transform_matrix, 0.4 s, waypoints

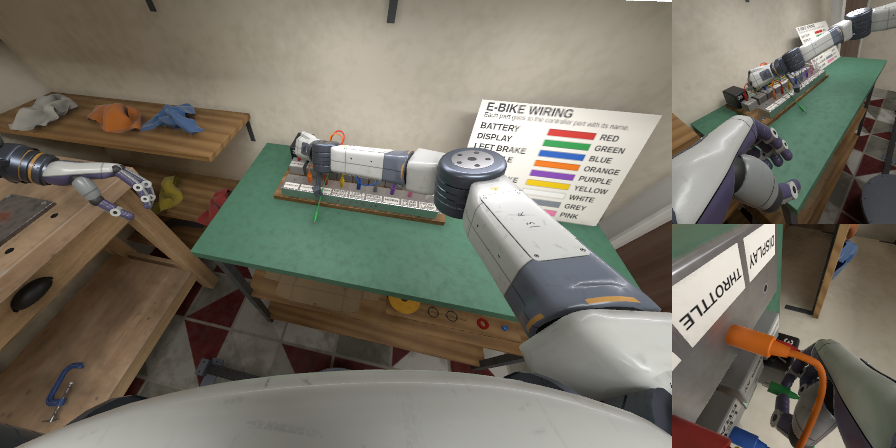R 793 31 88, 80 -34 -50, 39 92 0, 1, tips 18 35 106, 19 56 108, 6 45 62, -10 44 55, -22 42 50. L 466 406 180, -33 -44 -83, -63 76 -15, 24, tips 15 -28 124, 21 -66 125, 4 -66 125, -12 -67 122, -27 -69 109. Base. Camera 125 -4 538, 61 -3 -79, -5 -100 0
right matrix: -0.458 0.392 0.798 0.793 0.197 0.920 -0.339 0.031 -0.867 0.002 -0.498 0.088; gripper: 0.001; thumb: 0.018 0.035 0.106; index: 0.019 0.056 0.108; middle: 0.006 0.045 0.062; ring: -0.010 0.044 0.055; little: -0.022 0.042 0.050
left matrix: -0.700 -0.634 -0.330 0.466 -0.479 0.758 -0.442 0.406 0.530 -0.151 -0.834 0.180; gripper: 0.024; thumb: 0.015 -0.028 0.124; index: 0.021 -0.066 0.125; middle: 0.004 -0.066 0.125; ring: -0.012 -0.067 0.122; little: -0.027 -0.069 0.109
base: 0.000 0.000 0.000

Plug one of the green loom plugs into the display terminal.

right matrix: -0.426 0.390 0.817 0.790 0.279 0.915 -0.292 0.029 -0.861 0.103 -0.498 0.081; gripper: 0.000; thumb: 0.019 0.045 0.101; index: 0.020 0.047 0.103; middle: 0.006 0.045 0.063; ring: -0.011 0.044 0.055
left matrix: -0.700 -0.634 -0.330 0.466 -0.479 0.759 -0.442 0.407 0.530 -0.151 -0.834 0.180; gripper: 0.023
